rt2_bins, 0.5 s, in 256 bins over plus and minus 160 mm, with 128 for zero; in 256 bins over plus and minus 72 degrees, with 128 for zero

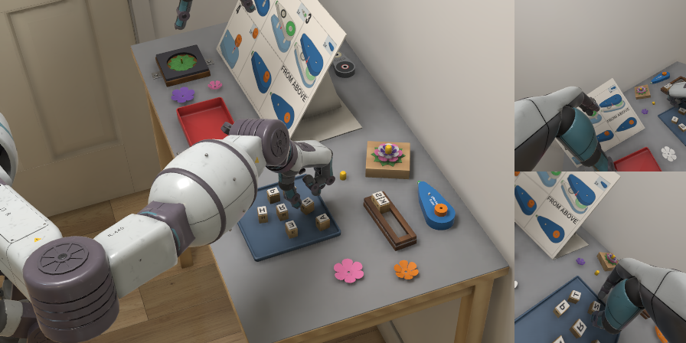R 715 -381 902, 0 0 -100, 97 24 0, 15, tips 21 33 153, 23 83 155, 9 55 92. L 656 -93 1175, 0 0 -100, -100 0 0, 119, tips 21 14 152, 30 -130 154, 6 -130 154. Camera 249 -1469 2117, 23 68 -70, 92 -38 -6

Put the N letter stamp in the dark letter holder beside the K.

0 128 128 116 128 128 128 224 128 128 128 128 128 128 128 128 128 128 128 128 128 128 128 0 128 128 128 128 128 128 128 128 128
